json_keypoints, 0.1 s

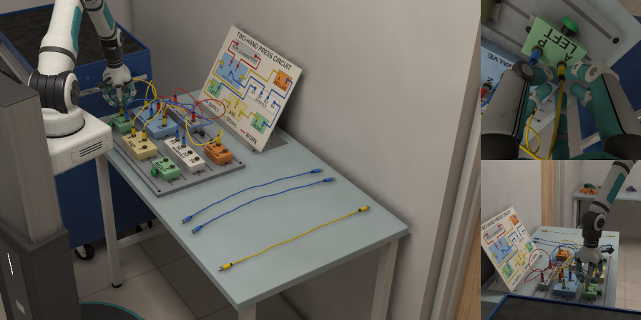R 502 345 103, 5 -2 -100, 54 84 1, 26, tips 0 -21 147, 20 -6 147, 12 17 146, -12 17 147, -20 -6 147. Base. Camera -770 -1561 1346, 58 59 -55, 71 -70 0
{"arm": {"points": [496.0, 347.2, 223.0, 489.0, 325.9, 102.8, 514.1, 364.6, 103.4], "thumb": [0.0, -21.1, 146.9], "index": [20.2, -6.4, 146.9], "middle": [12.3, 17.1, 146.3], "ring": [-12.2, 17.0, 146.6], "little": [-19.7, -6.5, 146.6]}, "base": [0.0, 0.0, 0.000]}

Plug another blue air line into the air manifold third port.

{"arm": {"points": [495.1, 346.2, 231.5, 489.1, 325.9, 111.2, 514.2, 364.6, 112.2], "thumb": [0.0, -21.0, 146.9], "index": [19.8, -6.6, 146.8], "middle": [12.2, 17.0, 146.3], "ring": [-12.5, 17.2, 146.8], "little": [-20.3, -7.0, 146.7]}, "base": [0.1, -0.2, 0.000]}
